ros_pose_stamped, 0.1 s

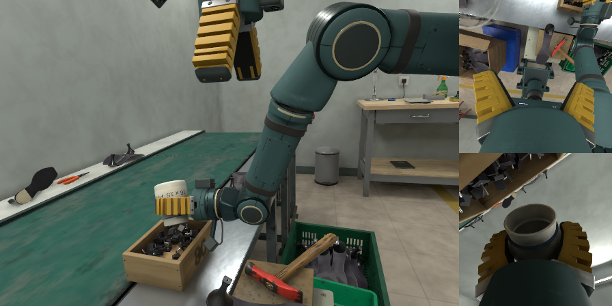R 760 -106 139, 99 8 -7, -5 93 37, 67. L 532 70 403, 0 0 -100, 0 -100 0, 87. Camera 434 378 400, 33 -91 -25, -95 -32 -6
right_pose: {position: {x: 0.7598, y: -0.1063, z: 0.1394}, orientation: {x: 0.109, y: 0.725, z: 0.153, w: 0.663}}
right_gripper: {position: 0.0669}
left_pose: {position: {x: 0.5319, y: 0.0699, z: 0.4027}, orientation: {x: 1.000, y: 0.000, z: 0.000, w: 0.000}}
left_gripper: {position: 0.0870}

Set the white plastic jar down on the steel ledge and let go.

right_pose: {position: {x: 0.7598, y: -0.1064, z: 0.1414}, orientation: {x: 0.232, y: 0.705, z: 0.261, w: 0.617}}
right_gripper: {position: 0.0538}
left_pose: {position: {x: 0.5318, y: 0.0698, z: 0.4027}, orientation: {x: 1.000, y: 0.000, z: 0.000, w: 0.000}}
